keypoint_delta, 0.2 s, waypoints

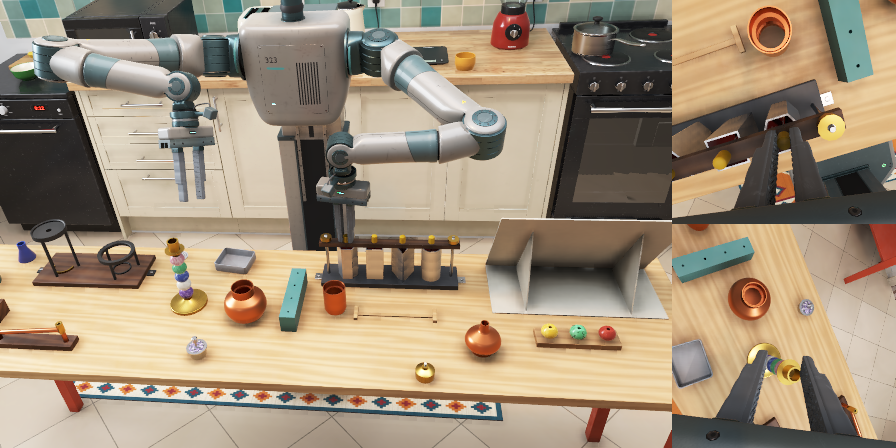R -395 730 1193, -1 91 -42, -62 -33 -71, 39. L -27 907 1235, 0 100 1, -96 0 27, 15. Base. Camera 1049, -3 57 82, 100 6 0

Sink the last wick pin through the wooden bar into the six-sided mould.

R500500500500500499500500499 L500500500491501503510501497 B500500500
